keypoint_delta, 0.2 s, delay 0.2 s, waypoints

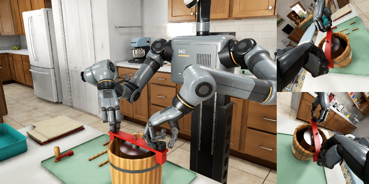R -100 341 794, 0 100 0, 20 0 -98, 33, tips 18 22 124, 26 71 124, 6 73 125, -13 40 61. L 63 340 641, 1 100 1, 98 0 -22, 32, tips 18 -23 123, 26 -73 125, 6 -70 124, -13 -40 61. Camera 576, -1 26 97, 100 3 0

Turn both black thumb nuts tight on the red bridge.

R500501501470499467526499533t499506500i500497500m500495500r500500505 L499499501480500540516501462t499497500i499506500m500504500r500500505
